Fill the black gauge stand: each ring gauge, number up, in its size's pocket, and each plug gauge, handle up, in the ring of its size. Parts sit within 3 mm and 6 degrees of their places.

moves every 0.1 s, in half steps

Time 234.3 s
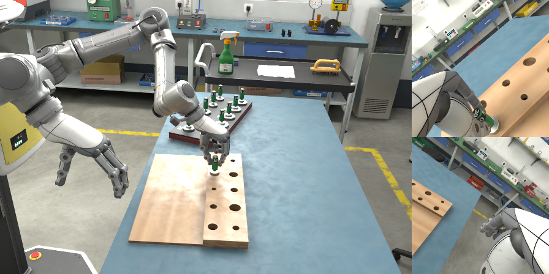C527 R451608409500600500599500485104t509490633i525612635m507613635r489613631e365589360 L515657513505600499402505520003t516464634i518436636m507452577r489456568e459572598

Lt501482494i502521492m500500497r500500497
Lt502482493m500500497r500500497
Lt502482493m500500497r500499497
Lt502481493m500500497r500499497
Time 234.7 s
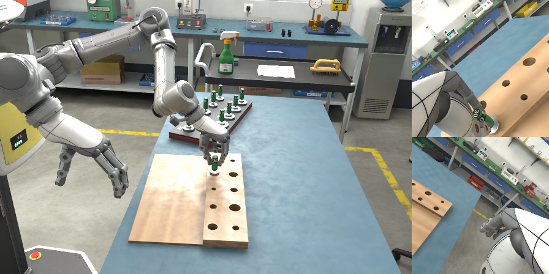C527 R451608409500600500599500485104t509490633i525612635m507613635r489613631e365589360 L515657513505600499402505520004t516464634i517436635m507452573r489456564e459572597

L500488503t502481494m500500497r500499497
L500472503t502481493m500500497r500499498
L499458508t502480493m500500497r500499498
L498448517500498500500t502480493m500499497r500498499
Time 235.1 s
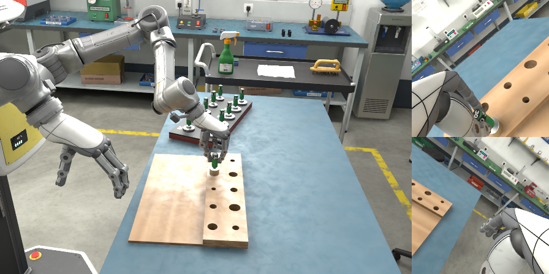C527 R451608409500600500599500485104t509490633i525612635m507613635r489613631e365589360 L515654513505600499402505520004t516465634i517437635m507452570r489455561e458570598

L497450542500494500500t502480493
L495458576500488500500t502480493e469472548
L497472602500484500500t502480493e461480564
L498480614500482500500t502480493e457488570
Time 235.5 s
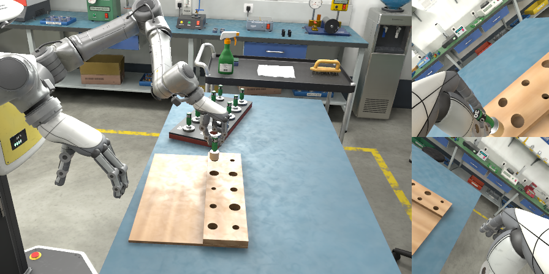C527 R451608409500600500599500485104t509490633i525612635m507613635r489613631e365589360 L515645527505600499401505513005t516465634i517437635m507451567r489453560e452565609

L498488617501482502500t502480493e457498570
L496492615501482502500t502480493e456502568
L498494614500482500500t502480493e455504564
L498496614500480500500t501480493
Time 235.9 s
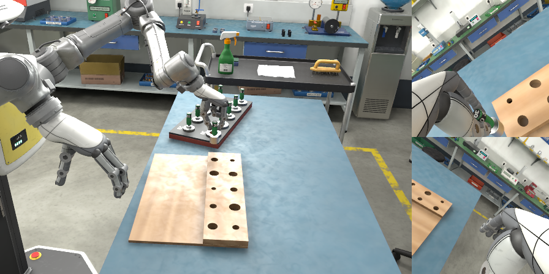C527 R451608409500600500599500485104t509490633i525612635m507613635r489613631e365589360 L515643551505600500400505500005t516465634i517437635m507451567r489453560e442565624

L497500612501482502500t501480493
L496504611501482502500t501480493
L498506594502486499500t501480493e463510540
L499510568502492499500t501480493
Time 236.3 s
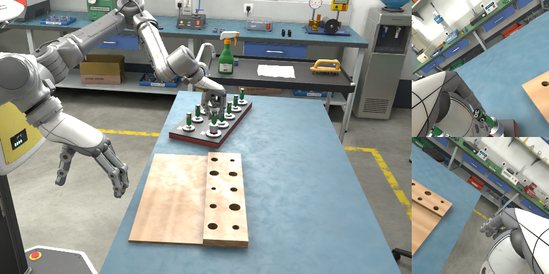C527 R451608410500600500599500485104t509490633i525612635m507613635r489613631e365589360 L515644573505600500401505487005t516465634i517437635m507451567r489453560e432567636

L499510538500496500500t501480493
L498504517t501480493
L497498502t501480493
Lt501480493
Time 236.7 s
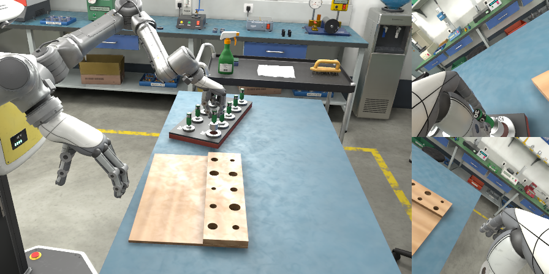C527 R451608409500600500599500485104t509490633i525612635m507613635r489613631e365589360 L515646578505600500401505486005t516465634i517437635m507451567r489453560e429568638

Lt501480493
Lt501480493
Lt501480493
L499498498t501480493
Lt501480493
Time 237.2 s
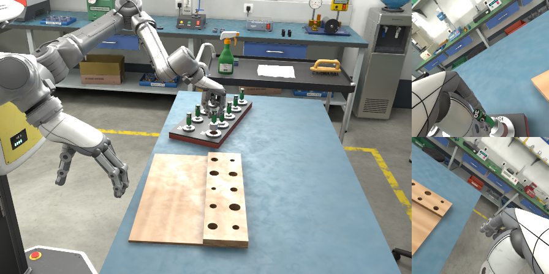C527 R451608409500600500599500485104t509490633i525612635m507613635r489613631e365589360 L515646578505600500401505486005t516465634i517437635m507451567r489453560e430568638

L497496500t501480493
Lt501480493
Lt501480493
L497498500t501480493
L499502498t501480493
L499506498t501480493
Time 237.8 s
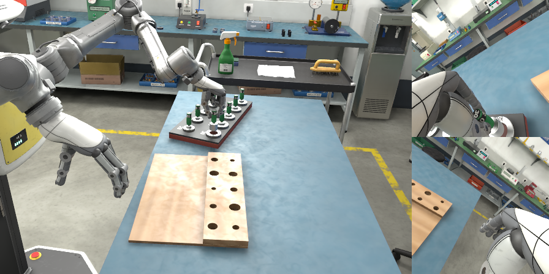C527 R451608409500600500599500485104t509490633i525612635m507613635r489613631e365589360 L515646578505600500401505486005t516465634i517437635m507451567r489453560e430568638

L500508500t501480493
L500508500t501480493
L497510500t501480493
L497510500t501480493
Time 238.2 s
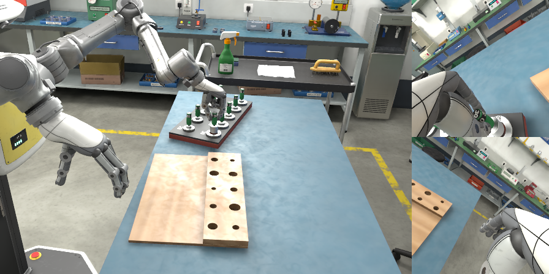C527 R451608409500600500599500485104t509490633i525612635m507613635r489613631e365589360 L515648577505600500401505486005t516465634i517437635m507451567r489453560e431569638

L497510500t501480493
L498508501t501480493
L498508501t501480493
L498510501t501480493
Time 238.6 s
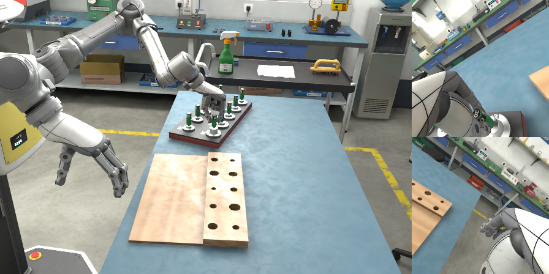C527 R451608409500600500599500485104t509490633i525612635m507613635r489613631e365589360 L515650577505600500401505486004t516465634i517437635m507451567r489453560e431570638

L498512501t501480493
L498514501t501480493
L497514502t501480493
L497514502t501480493
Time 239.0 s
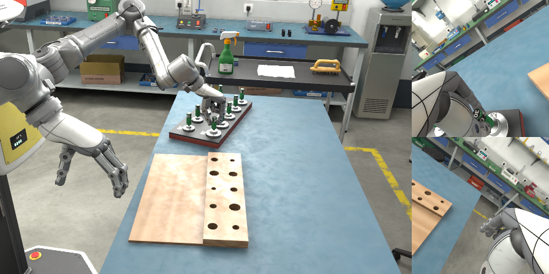C527 R451608409500600500599500485104t509490633i525612635m507613635r489613631e365589360 L515653577505600500401505486004t516465634i517437635m507451567r489453560e432572638

L497510502t501480493
Lt500481493
Lt500481493
Lt500481493
L498506501501500502500t500481494
Lt500481494
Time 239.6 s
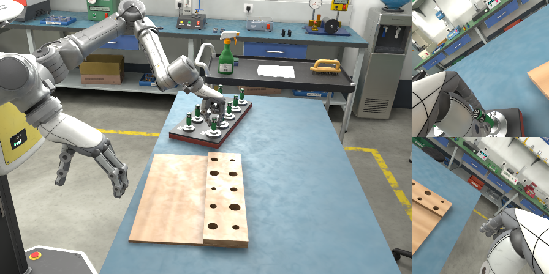C527 R451608409500600500599500485104t509490633i525612635m507613635r489613631e365589360 L515653577505600500401505486004t516465634i517437635m507451567r489453560e433572638

Lt500481494
Lt500490497i502510497
L497504502t500499500i500500501
Lt500501500i500499500
L498502501
L498492501t500501500i500500499
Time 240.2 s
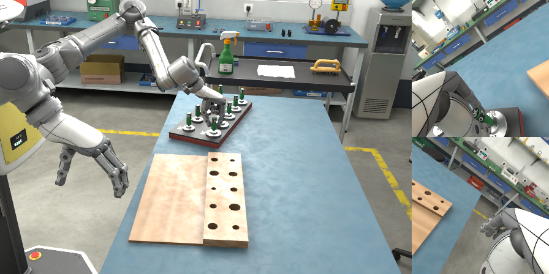C527 R451608409500600500599500485104t509490633i525612635m507613635r489613631e365589360 L515654577504600501401504486007t516467634i517435636m507451567r489453560e433572638

L498476501t500501500e498486494
L497464502t499504499i499495499m500500501e494480495
L497460500t498509500i499490500m500500502r500502505
L496456501t498511500i499488500m499502508
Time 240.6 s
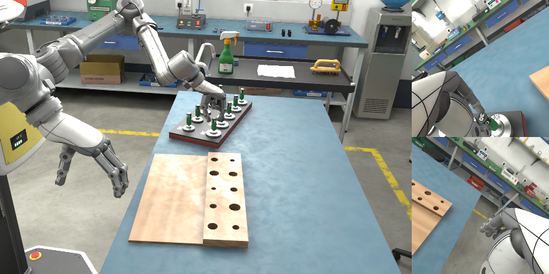C527 R451608409500600500599500485104t509490633i525612635m507613635r489613631e365589360 L515648577504600501401505486014t515471634i516430635m507451568r489454562e431569638

L495450504t498511500i500489500m499501505r500501506
L486442518t498509500i500491500m500501508r500501506
L470432537t499504500m500500506
L454436555r500501503
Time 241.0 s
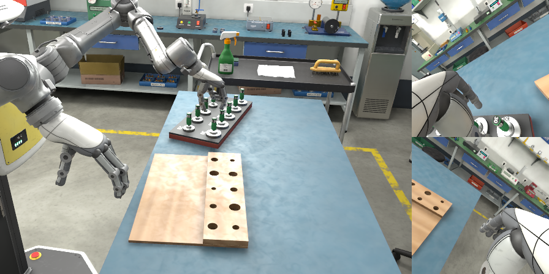C527 R451608409500600500599500485104t509490633i525612635m507613635r489613631e365589360 L513639580504600501401505486031t513482634i516418635m507453576r489455569e424565641

L442448569m500500502r500501502
L438464577m500500501
L436476581
L434484582
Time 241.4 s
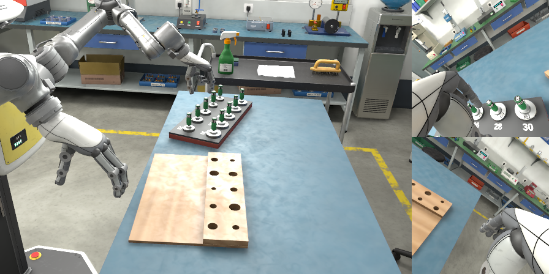C527 R451608410500600500599500485104t509490633i525612635m507613635r489613631e365589360 L500628596505600501401505486032t513483634i516416635m507453580r489457571e406568653

L432490583
L434492582
L436496578
L443498568
